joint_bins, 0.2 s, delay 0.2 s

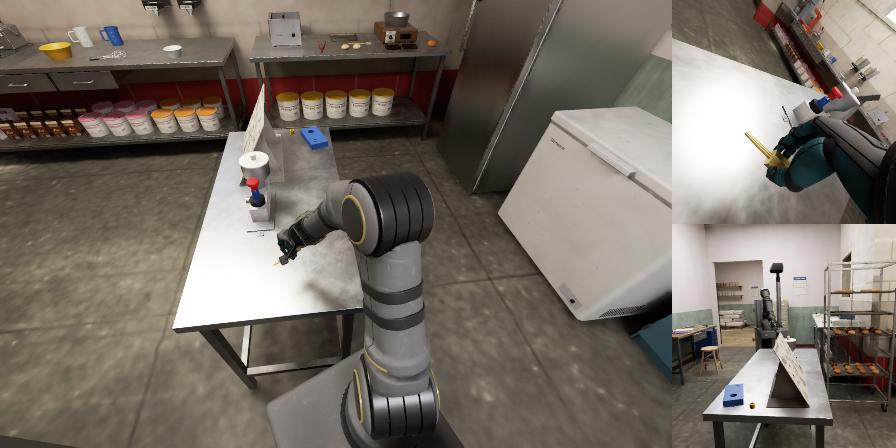R joints 22 24 19 120 67 4 -85, 505 7 913, 0 1 -100, 98 21 0, 16, tips 13 24 104, 20 53 105, 6 53 105. Torso joints 578. Base. Head -28 46. Camera 10 121 1551, 61 -33 -72, -47 -88 0

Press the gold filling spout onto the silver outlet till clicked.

128 128 128 128 128 128 128 5 128 128 128 128 128 128 128 128 128 128 149 170 113 128 128
